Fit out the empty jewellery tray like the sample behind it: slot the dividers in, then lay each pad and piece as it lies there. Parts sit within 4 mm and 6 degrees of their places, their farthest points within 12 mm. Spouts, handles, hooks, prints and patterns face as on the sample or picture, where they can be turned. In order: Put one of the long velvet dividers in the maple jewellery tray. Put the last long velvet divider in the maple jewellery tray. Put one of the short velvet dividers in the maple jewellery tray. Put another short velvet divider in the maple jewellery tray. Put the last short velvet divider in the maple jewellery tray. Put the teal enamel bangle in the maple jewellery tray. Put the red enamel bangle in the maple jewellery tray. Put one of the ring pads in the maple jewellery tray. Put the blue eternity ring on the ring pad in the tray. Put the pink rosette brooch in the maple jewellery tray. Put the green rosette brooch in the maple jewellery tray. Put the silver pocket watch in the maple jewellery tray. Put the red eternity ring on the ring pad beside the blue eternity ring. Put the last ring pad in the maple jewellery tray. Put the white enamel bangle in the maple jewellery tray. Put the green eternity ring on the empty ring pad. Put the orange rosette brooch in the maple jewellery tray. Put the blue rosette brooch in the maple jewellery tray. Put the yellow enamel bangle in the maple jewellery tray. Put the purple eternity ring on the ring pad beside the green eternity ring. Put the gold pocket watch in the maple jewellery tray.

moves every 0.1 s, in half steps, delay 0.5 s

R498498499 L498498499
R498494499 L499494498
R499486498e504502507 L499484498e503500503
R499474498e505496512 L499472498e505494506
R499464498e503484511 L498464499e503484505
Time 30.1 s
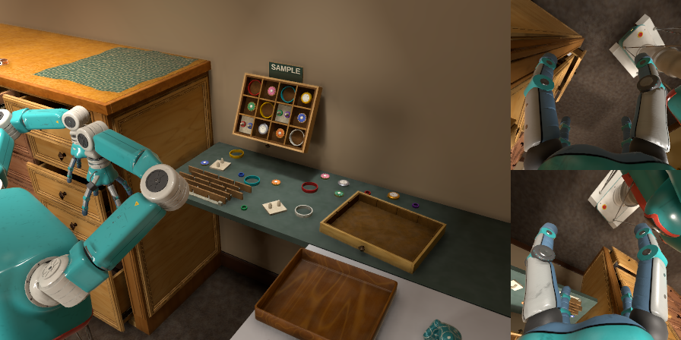C530 R390687531500600501430499571126t500427623i572500623m500572623r428500623e444648485 L347708609501600499570499429126t500573623i573500623m500427623r427500623e276666621

R497454497e500474508 L498456499e503474503
R498446499e498470508 L499448498e506470502
R500446500e498468506 L501446498e506470502
R499450498e499468504 L500448500e504468501
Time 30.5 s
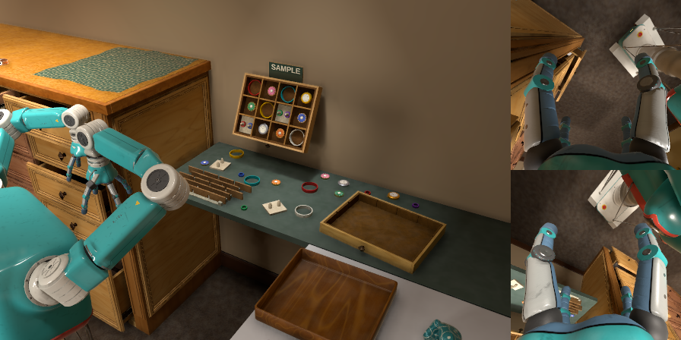C530 R390684531500600501430499571126t500427623i572500623m500572623r428500623e445647486 L347705609501600499570499429126t500573623i573500623m500427623r427500623e276666622

R498456499e499468504 L498456499e502468501
R498458499e499468502 L499458498e502468501
R499460498e499468502 L499460498e502470501
R499460498e499468502 L500458500e502470501
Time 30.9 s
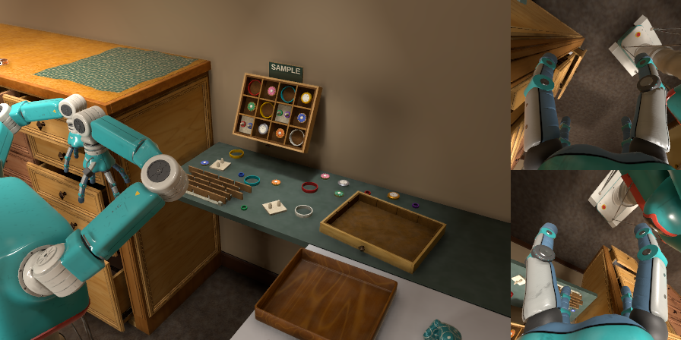C530 R390674530500600501430499571126t500427623i572500623m500572623r428500623e444641487 L346694609501600499570499429126t500573623i573500623m500427623r427500623e277660622

R498460499e499468502 L500460500e502468501
R498458499e499468504 L499460498e502468501
R500456500e499468504 L499456498e502468501
R501460498e499468502 L498460499e502468501
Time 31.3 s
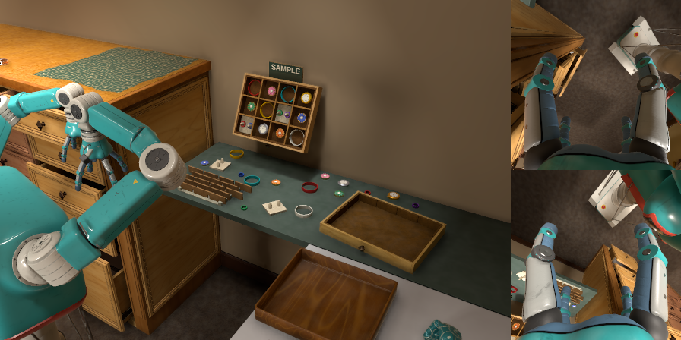C530 R390665530500600501430499571126t500427623i572500623m500572623r428500623e444634488 L346685609501600499570499429126t500573623i573500623m500427623r427500623e278652622

R499462498e501468502 L498462499e502470501
R498458499e501466502 L499458498e502468501
R498456499e499466504 L499456498e502466501
R499460498e501468504 L500460500e502470501
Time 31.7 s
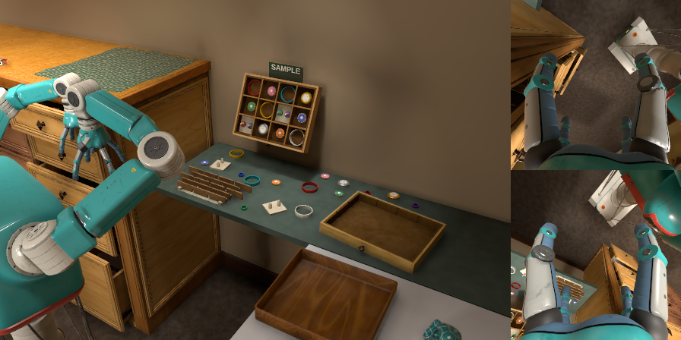C530 R390656531500600501430499571126t500427623i572500623m500572623r428500623e444626489 L346676609501600499570499429126t500573623i573500623m500427623r427500623e279645622

R499458498e501468504 L500458500e504470501
R500460500e501470504 L499460498e504470501
R500468500e503474505 L499468498e501474502
R498478499e503484505 L498478499e501486502
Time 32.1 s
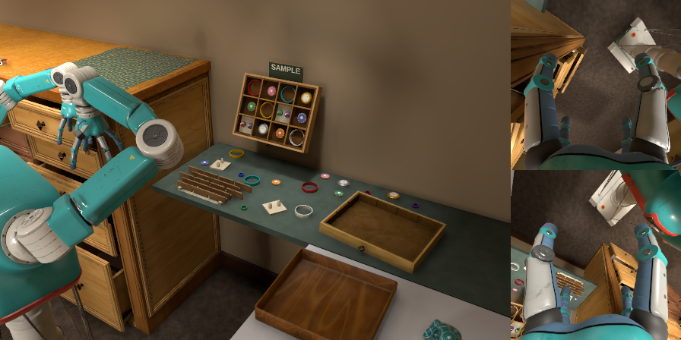C530 R390647531500600501430499571126t500427623i572500623m500572623r428500623e444619489 L346668609501600499570499429126t500573623i573500623m500427623r427500623e279638623

Re501496504 Le501498502
hold
L501496498
hold
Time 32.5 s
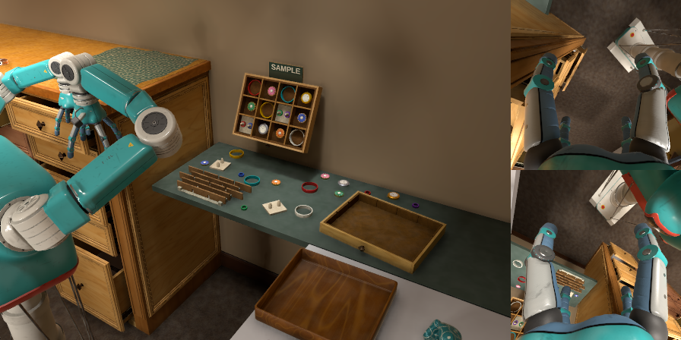C530 R391639531500600501430499571126t500427623i572500623m500572623r428500623e444612490 L347660609501600499570499429126t500573623i573500623m500427623r427500623e280632623

hold
L498472499e499476496
L498446499e495450490
L499432498e498442487
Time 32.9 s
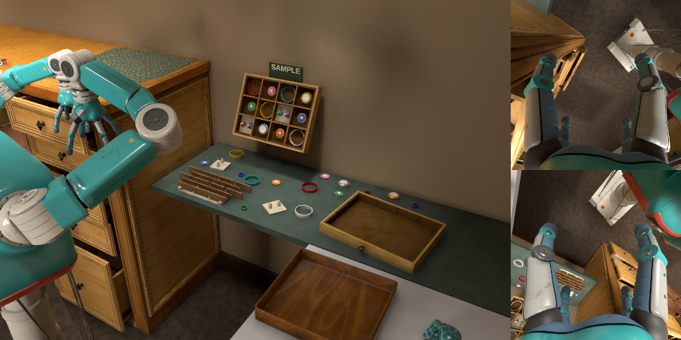C530 R390639531500600501430499571126t500427623i572500623m500572623r428500623e444612491 L347659609501600499570499429126t500573623i573500623m500427623r427500623e280631623

L499432498e498444485
L499442498e500452485
L498456499e500462487
L498474499e498478491
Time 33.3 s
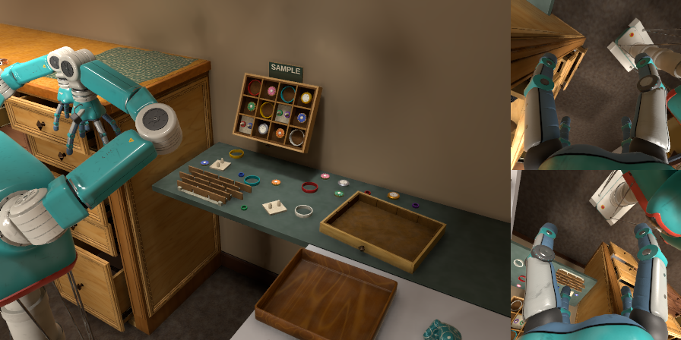C530 R390638531500600501430499571126t500427623i572500623m500572623r428500623e444612491 L347654609501600499570499429126t500573623i573500623m500427623r427500623e280626622

hold
hold
hold
hold
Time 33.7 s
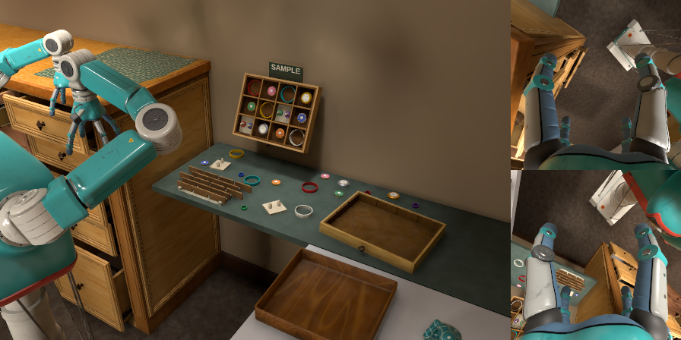C530 R390638531500600501430499571126t500427623i572500623m500572623r428500623e444612491 L347642609501600499570499429126t500573623i573500623m500427623r427500623e280616619

hold
L499496498
hold
L499496498
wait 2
B500500497
B500500487
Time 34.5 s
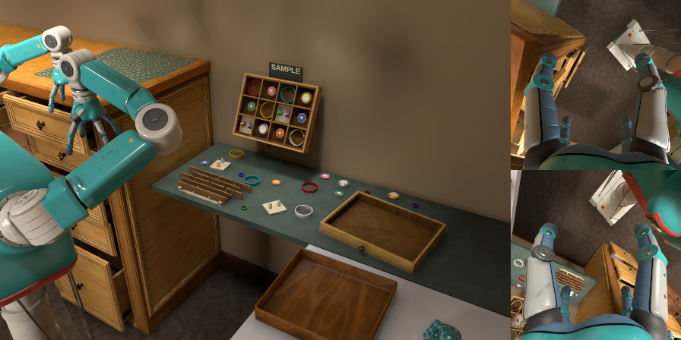C530 R390638531500600501430499571126t500427623i572500623m500572623r428500623e444612491 L346641609501600499570499429126t500573623i573500623m500427623r427500623e280615619

B500500472
R499498496 B500499457
L501496496 B500498447
B500497438
R502498501 B500495431
L502498501 B500493427
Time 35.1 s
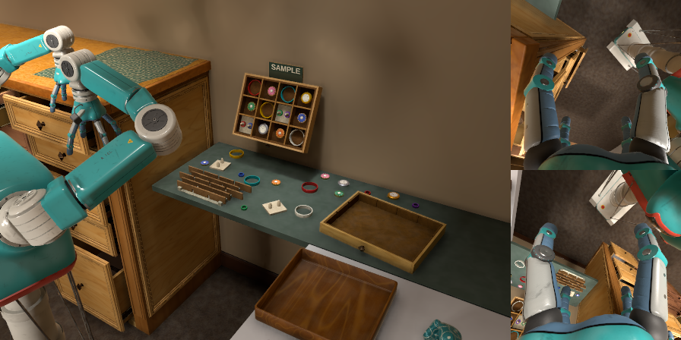C530 R391638529500600501432499574126t500427623i572500623m500572623r428500623e444612487 L350641608501600499567499426126t500573623i573500623m500427623r427500623e284615621

B500491429
B500488432
L498498499 B501486438
B502484445
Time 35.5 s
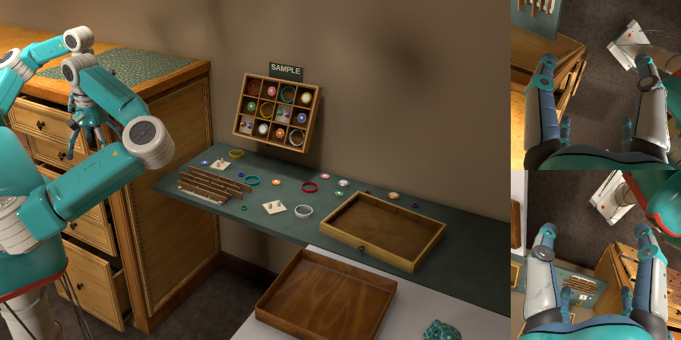C530 R396638518500600501447499585126t500427623i572500623m500572623r428500623e440612468 L370641604501600499553499415126t500573623i573500623m500427623r427500623e307615628

B502482458
B502480473
B502479486
L494496500
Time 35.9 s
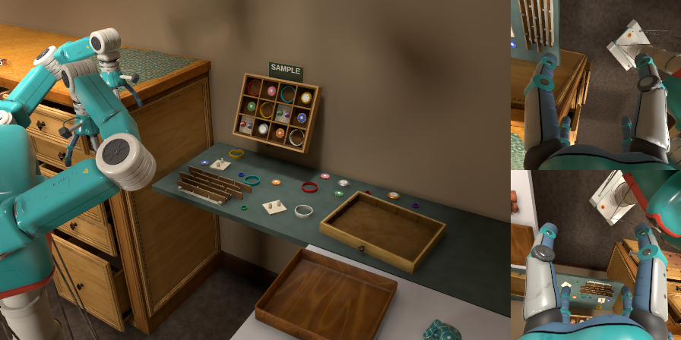C530 R399638506500600501465499594126t500427623i572500623m500572623r428500623e432612448 L391641595500600499535499406126t500573623i573500623m500427623r427500623e335615632

L494496500
hold
hold
B500500500
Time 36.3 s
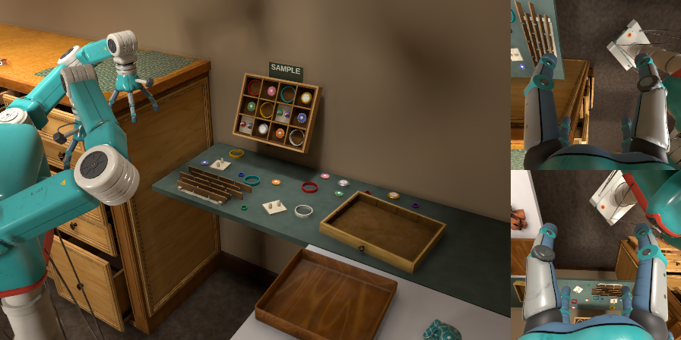C530 R401639500500600501474499597126t500427623i572500623m500572623r428500623e428612439 L402641590500600499526499403126t500573623i573500623m500427623r427500623e349615632

B502500502
B508500506
B515500514
B523501524
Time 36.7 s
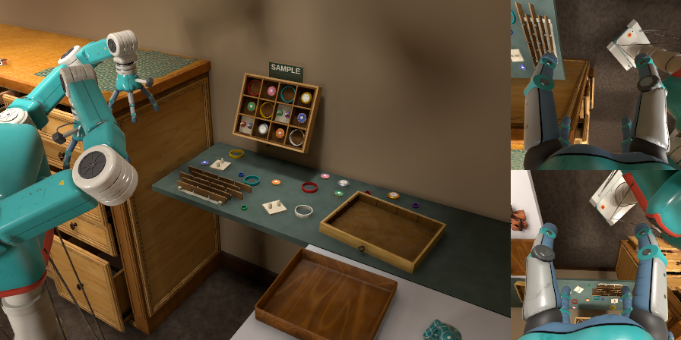C530 R401638500500600501474499597126t500427623i572500623m500572623r428500623e428612439 L401641590500600499526499403126t500573623i573500623m500427623r427500623e348615632

B530501536
R499498502 L498498501 B537503546
B543505552
B550507553
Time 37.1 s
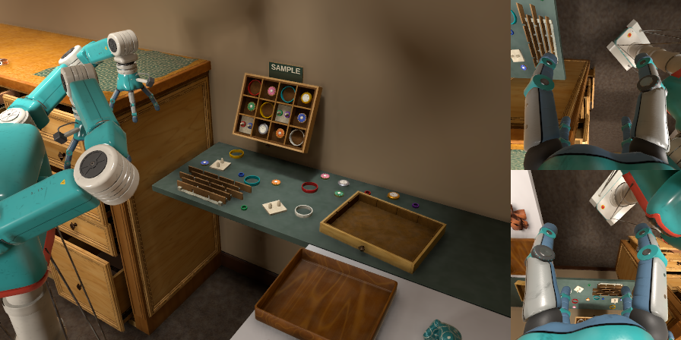C530 R403638501500600501474499597126t500427623i572500623m500572623r428500623e431612440 L404640591501600499526499403126t500573623i573500623m500427623r427500623e351615633

L503500505 B556508553
B560508552
B564510550
L500498500 B568511546
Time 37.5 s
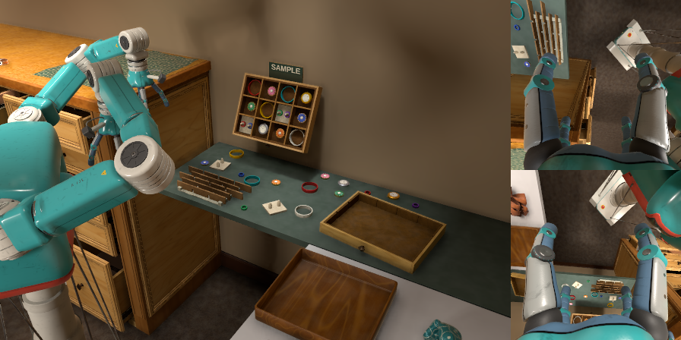C530 R418638512500600501464499593126t500427623i572500623m500572623r428500623e451612455 L409640601501600499536499407126t500573623i573500623m500427623r427500623e352615638

B570512542
B571512542
B571513542
B570514540
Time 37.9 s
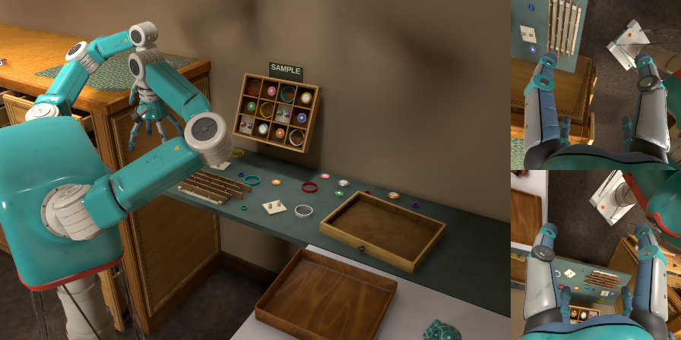C530 R438638536500600501447499585126t500427623i572500623m500572623r428500623e482612486 L412640622501600500553499415126t500573623i573500623m500427623r427500623e349615647

B568515539
B567516538
R498498499 B564518535
B560519532
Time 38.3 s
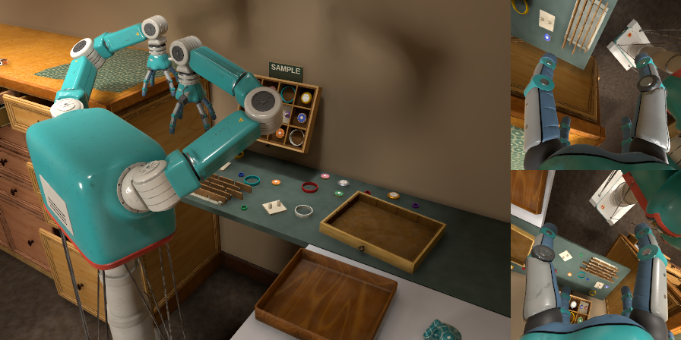C530 R459638567500600501432499573126t500427623i572500623m500572623r428500623e511612526 L417640646501600500568499427126t500573623i573500623m500427623r427500623e350615659

B556520528
B551521524
B545522519
B539523513
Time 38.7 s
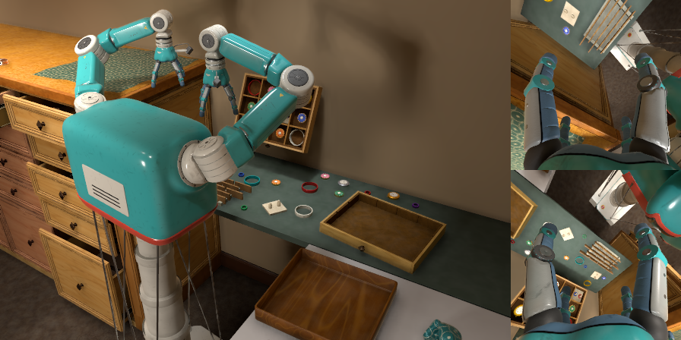C530 R473638599500600501420499560126t500427623i572500623m500572623r428500623e532612568 L418641670501600500580499440126t500573623i573500623m500427623r427500623e350615670

L497496495 B533524507
B527524501
B520525495
B513526488
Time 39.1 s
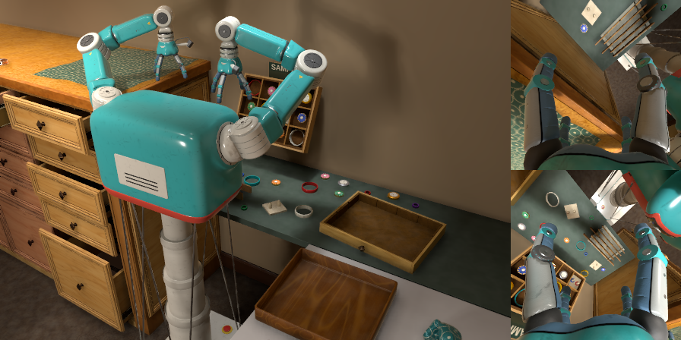C530 R480639626499600500412499548126t500427623i572500623m500572623r428500623e543612603 L415641688501600499588499452126t500573623i573500623m500427623r427500623e348615678

B507526482
L500496494
hold
hold
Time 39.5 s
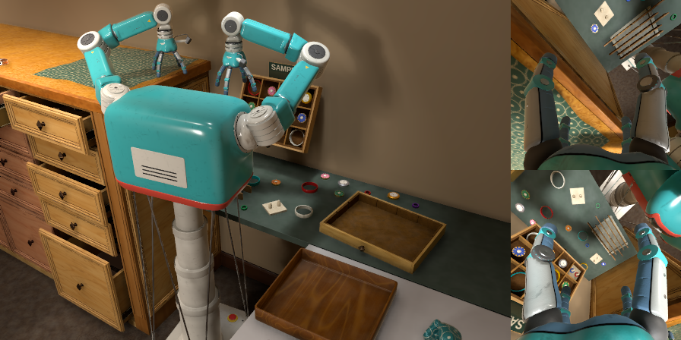C530 R482639640499600500409499541126t500427623i572500623m500572623r428500623e546612622 L413641697501600499591499459126t500573623i573500623m500427623r427500623e347615682

hold
hold
hold
hold
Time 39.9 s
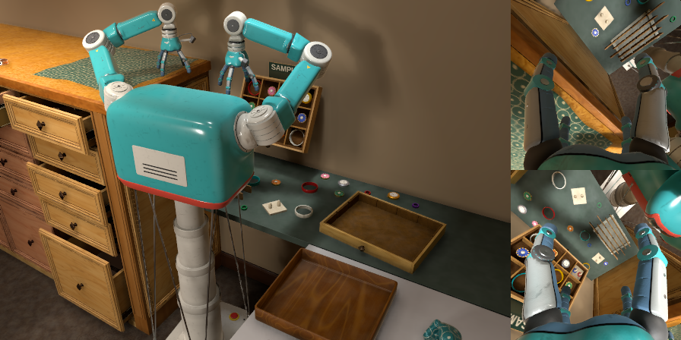C530 R484638639499600501410499545126t500427623i572500623m500572623r428500623e548612619 L417641698501600500589499455126t500573623i573500623m500427623r427500623e351615687

hold
hold
R488498492500506500500t500504500i496500500m500496500r504500500e495482494 B500500500
R473498486500514500500t500512500i488500500m500488500r512500500e487462488
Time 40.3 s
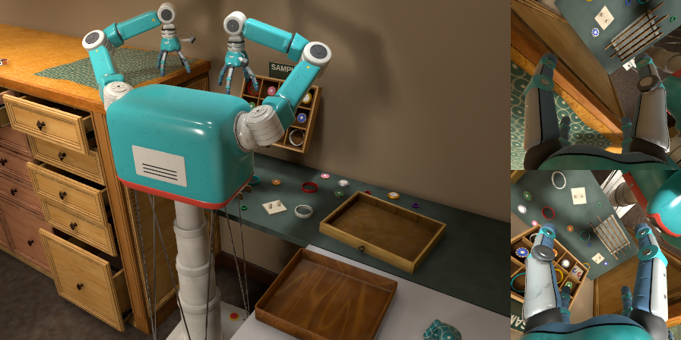C530 R484639640499600500410499544126t500427623i572500623m500572623r428500623e547612619 L417641699501600500590499456126t500573623i573500623m500427623r427500623e350615686

R459496484500522500500e479454488
R457496496500530500500t500510499i490500499m500490499r510500499e472454490 L499496496
R463500520500536500500t500507499i490500499m500490499r510500499e464468502 L506498502
R465500540500538500500t500506500i489500500m500489500r511500500e459482511
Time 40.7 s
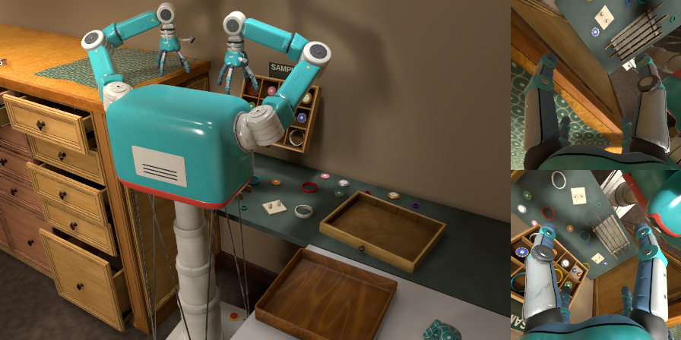C530 R483639639499600500411499545126t500428623i572500623m500572623r428500623e547610619 L416641698501600500590499456126t500573623i573500623m500427623r427500623e350615685

R467498551500536500500t500505500i488500500m500488500r512500500
R467498557500536500500t500505500i487500500m500488500r512500500
R468508559500536500500t500507500i488500500m500488500r512500500 L495496494
R469522558502534501500t500508500i488500500m500488500r512500500
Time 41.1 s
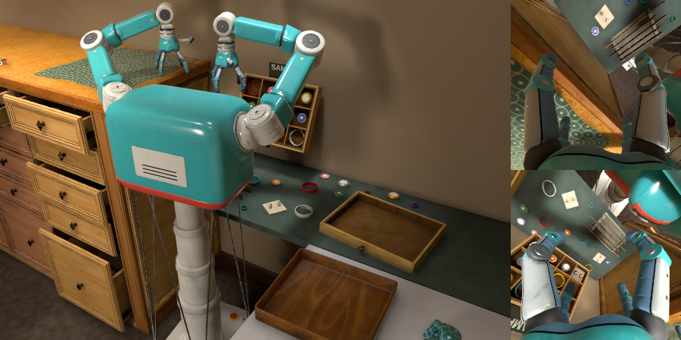C530 R474639639500600500422500563102t500442623i557500623m500557623r443500623e541601618 L416641698501600500590499456126t500573623i573500623m500427623r427500623e350615686

R466548544502534499500t500509500i488500500m500488500r512500500 L498498501
R463572527501532498500t500509500i488500500m500488500r512500500 L498498499
R464588508500526500500t500512500i488500500m500488500r512500500
R468594495502520501500t500512500i488500500m500488500r512500500
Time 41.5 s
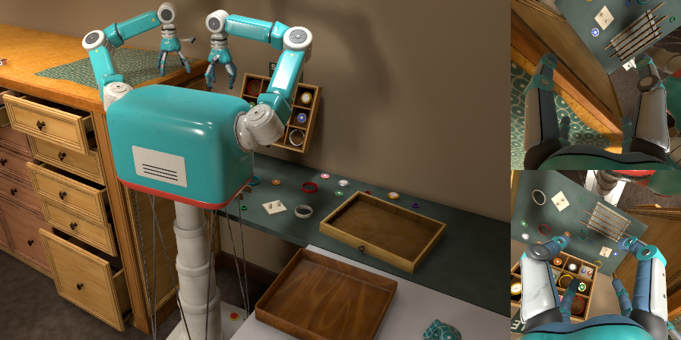C530 R467639652500600499443500582081t500449623i543500623m500544623r456500623e531600622 L417640698501600500590499456126t500573623i573500623m500427623r427500623e350615686

R474598488502514501500t500512500i488500500m500488500r512500500
R477598485500512500500t500512500i494500500m500494500r506500500
R480598484500510500500t500512500i494500500m500494500r506500500
R482598484499508502500t500509500i498500500m500498500r502500500
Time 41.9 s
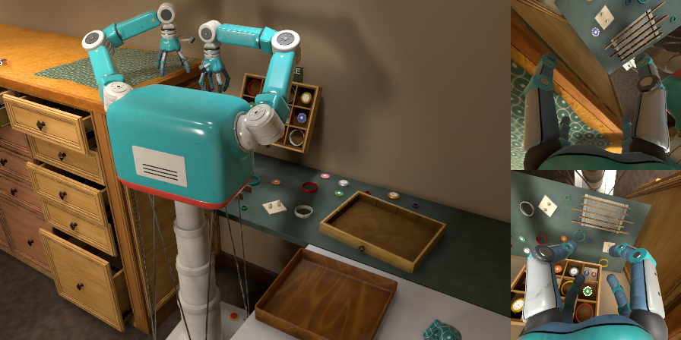C530 R460654659500600500464501593056t500460623i530500623m500530623r470500623e524606627 L416641698501600500590499456126t500573623i573500623m500427623r427500623e350615686

R486600485499506502500t500506497i487500495m500487495r513500495
R489600486502504501500t500503500i498500500m500498500r502500500
R491600489502504501500t500506498i491500496m500491496r509500496
R491600489500504500500t500514494i483500490m500483490r517500490
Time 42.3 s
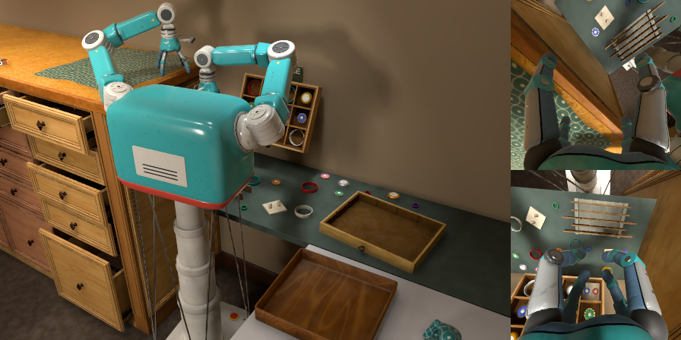C530 R455677657501600500473500596031t500475623i520500623m500520623r480500623e522616632 L416641698501600500590499456126t500573623i573500623m500427623r427500623e350615686

R494600492t500499500i501500500m500501500r499500500
R495600494t500496503i509500504m500508504r491500504e483552508
R495592494e481550507
R497582497500502500500r494500503
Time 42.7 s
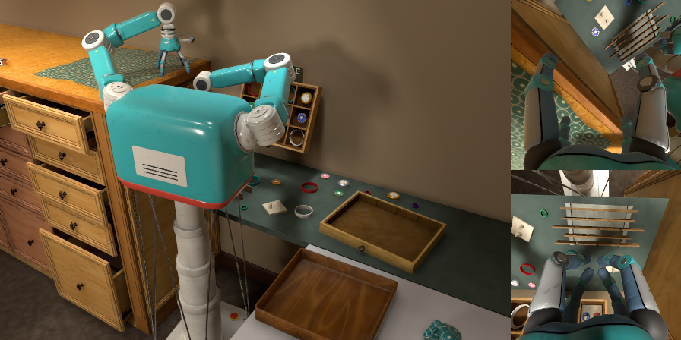C530 R452699654500600500477500597018t500482622i513500622m500514622r486500622e519628636 L416641698501600500590499456126t500573623i573500623m500427623r427500623e350615686

R499564498m500503501
R501544498
R500520500502500501500
R498506499
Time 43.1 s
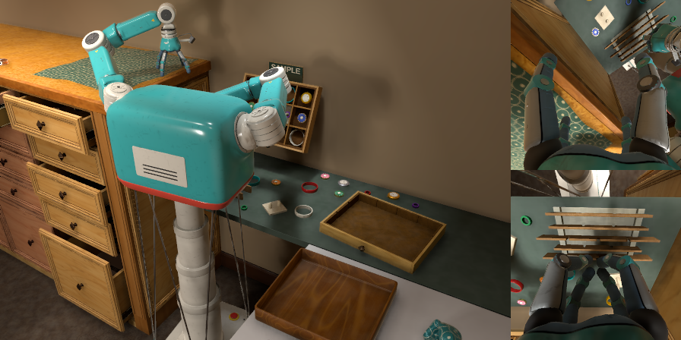C530 R451722653500600500478500598018t500483623i515500622m500514622r485500622e515640638 L417641698501600500590499456126t500573623i573500623m500427623r427500623e350615686

R499498498
hold
hold
hold
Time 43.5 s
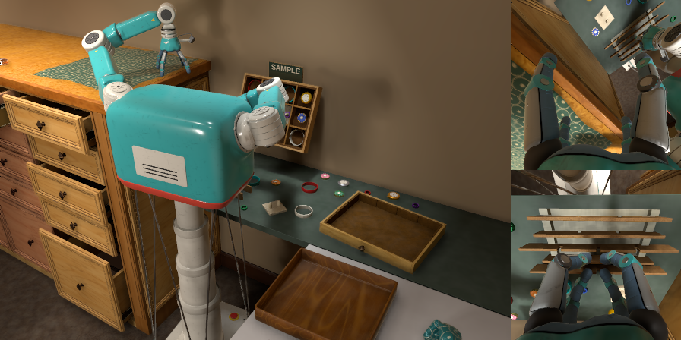C530 R451732653500600500479500598021t500482623i517500623m500517623r483500623e514647638 L417641698501600500590499456126t500573623i573500623m500427623r427500623e350615686

hold
hold
hold
R499496498
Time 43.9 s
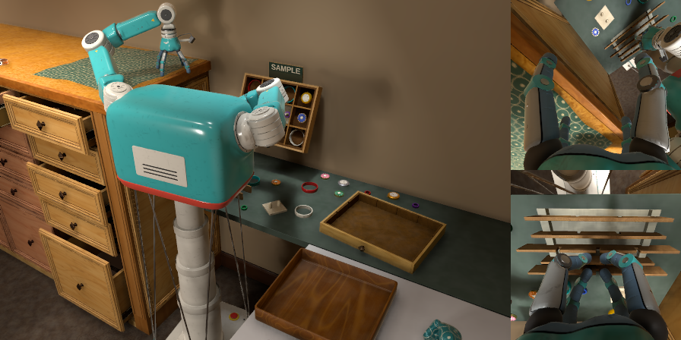C530 R451733653500600500479500598022t500482623i517500623m500517623r483500623e514647638 L417641698501600500590499456126t500573623i573500623m500427623r427500623e350615686

hold
hold
hold
R498516499
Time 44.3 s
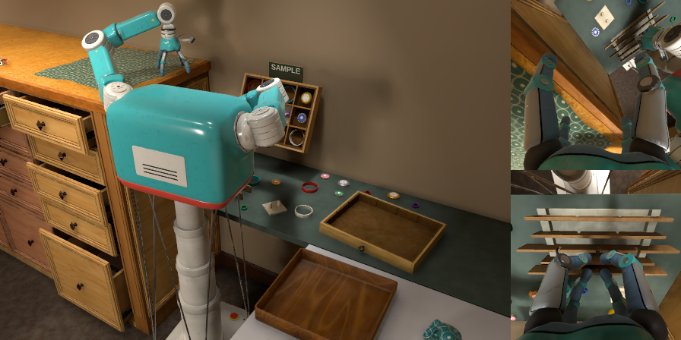C530 R451732653500600500479500598022t500482623i517500623m500517623r483500623e514647638 L417641698501600500590499456126t500573623i573500623m500427623r427500623e350615686

R497536503
R497548503500502500500
R497550503
R498544501
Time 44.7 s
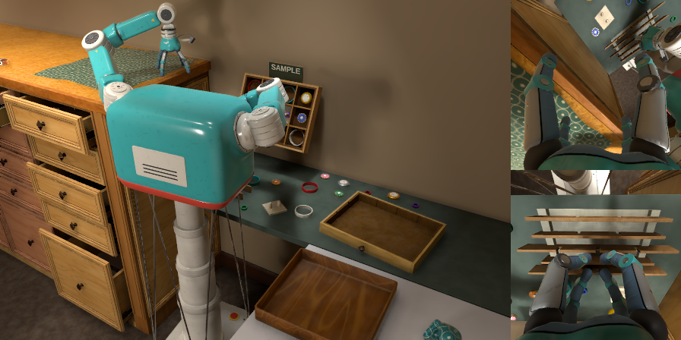C530 R451732653500600500479500598022t500482623i517500623m500517623r483500623e514647638 L416641698501600500590499456126t500573623i573500623m500427623r427500623e350615686

R498534499
R500518500
hold
hold
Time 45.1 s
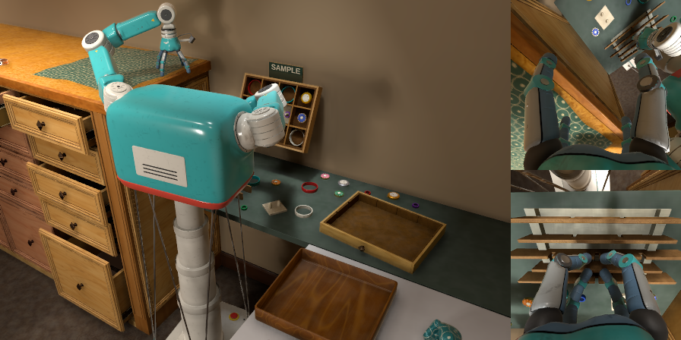C530 R450742654500600500480500598022t500482623i517500623m500517623r483500623e511654638 L417641698501600500590499456126t500573623i573500623m500427623r427500623e350615686

hold
Rt500505500i496500500m500496500r505500500
R499498498t500506500i495500500m500495500
Rt500506500i495500500m500495500r506500500
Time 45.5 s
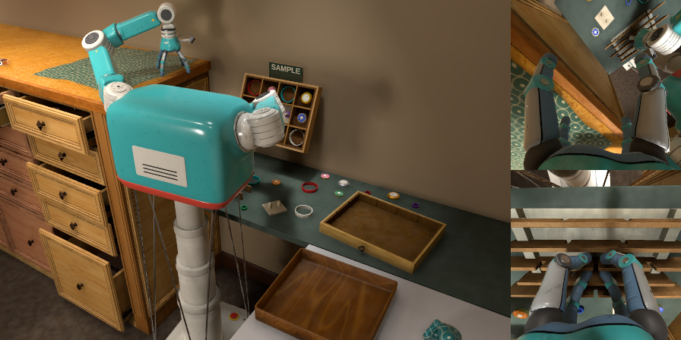C530 R450747654500600500480500598022t500482623i517500623m500517623r483500623e510658637 L417641698501600500590499456126t500573623i573500623m500427623r427500623e350615686

Rt500506500i495500500m500494500r506500500
Rt500503500i495500500m500494500r504500500
Rt500500499i494500499m500499499r501500499
Rt500510494i487500493m500487492r515500492
Rt500519487i476500482m500475482r527500481
Rt500525482i469500473m500467473r534500472
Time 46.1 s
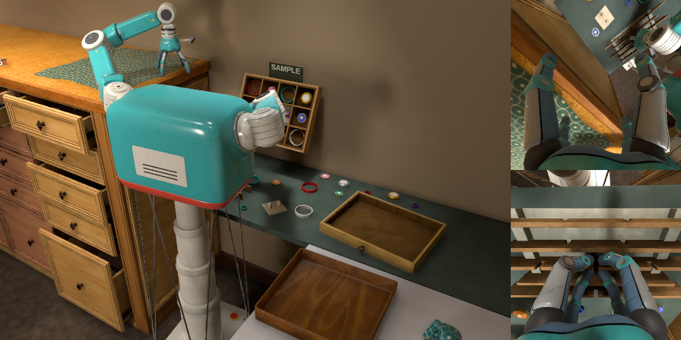C530 R450747654500600500480500598012t500488624i513500623m500513624r487500624e510658637 L417641698501600500590499456126t500573623i573500623m500427623r427500623e350615686

Rt500523484i470500475m500469475
hold
hold
R499478498e501480502
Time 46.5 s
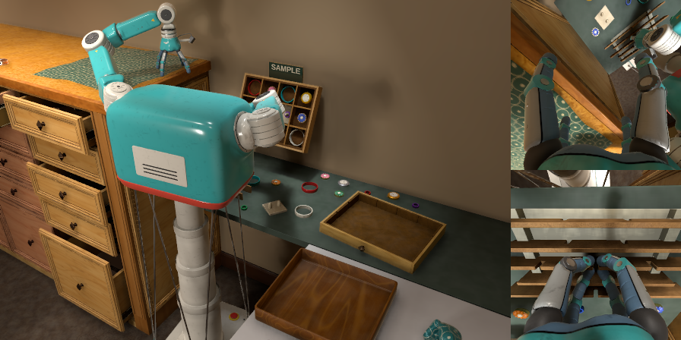C530 R450747654500600500480500598008t500490623i510500623m500511623r489500624e510658637 L417641698501600500590499456126t500573623i573500623m500427623r427500623e350615686

R501456498
R514440494
R535438487
R563454477
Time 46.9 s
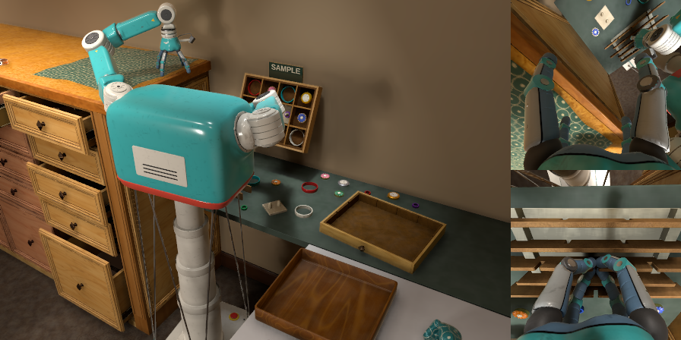C530 R450747654500600500480500598005t500492622i509500622m500510622r490500623e510658637 L417641698501600500590499456126t500573623i573500623m500427623r427500623e350615686

R586476469
R599488466e590474478
R601494467e585476473
R599498468e582476468
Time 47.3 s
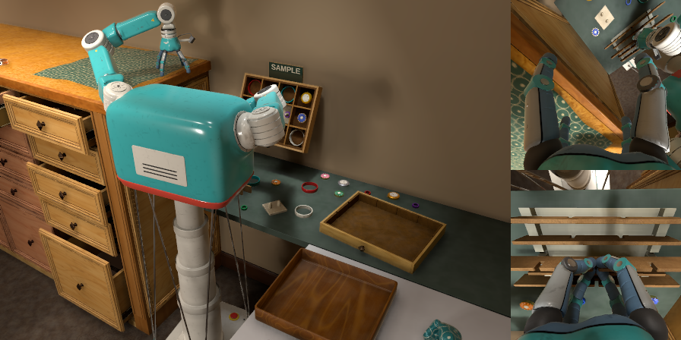C530 R452738653500600500480500598005t500492622i509500622m500510622r490500623e516649638 L416641698501600500590499456126t500573623i573500623m500427623r427500623e350614686

R601498469
R600498471
R600498471
R600498471
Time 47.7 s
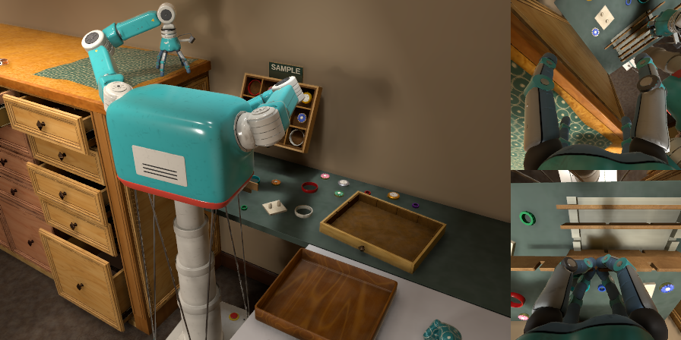C530 R471733647500600500480500598005t500492622i509500622m500510622r490500623e535643633 L417641698501600500590499456126t500573623i573500623m500427623r427500623e350615686

R600498471t500521486m499469475
R600496471e566478430
R601496469e559474427
R597496468e553478424
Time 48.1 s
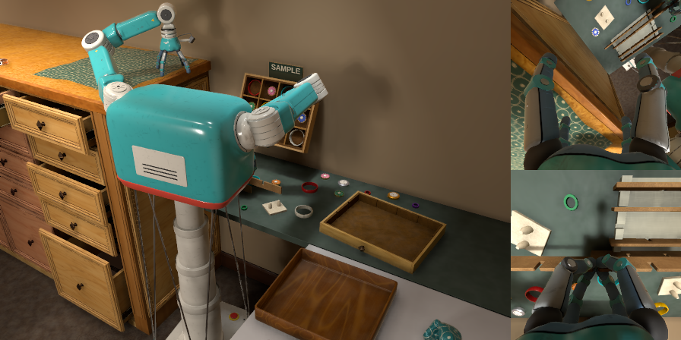C530 R491733641500600500480500598005t500492622i509500622m500510622r490500623e549640626 L417641698501600500590499456126t500573623i573500623m500427623r427500623e350615686

R597498466501502498500e548478422
R598498464501504498500
R596496463503504497500
R595498459503504497500
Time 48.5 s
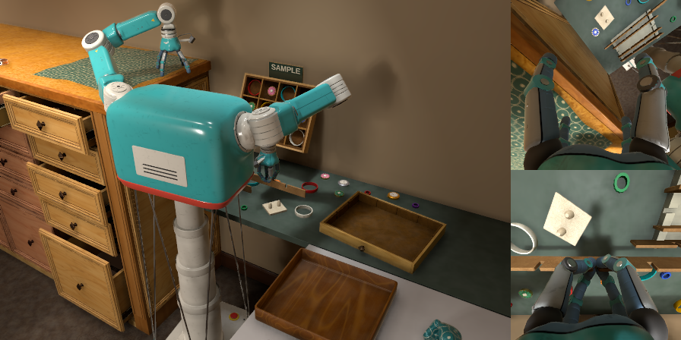C530 R516733634500600500480500598005t500492622i509500622m500510622r490500623e568634607 L417641698501600500590499456126t500573623i573500623m500427623r427500623e350615686

R593498454503504497500
R591498451e522502402
R590498449503504497500e516500403
R589498445503504497500e509500405
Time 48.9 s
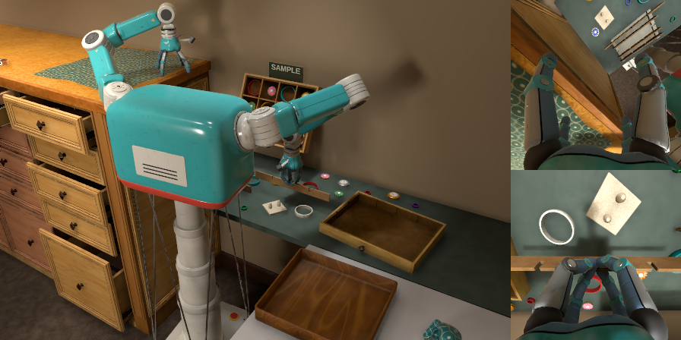C530 R538733626501600501482499598005t500492622i509500622m500510622r490500623e578630589 L417641698501600500590499456126t500573623i573500623m500427623r427500623e350615686

R586496442503504497500m499469475e503500405
R581498436503504497500m499469475
R578498431503504497500m499469475
R575498428503504497500m499469475
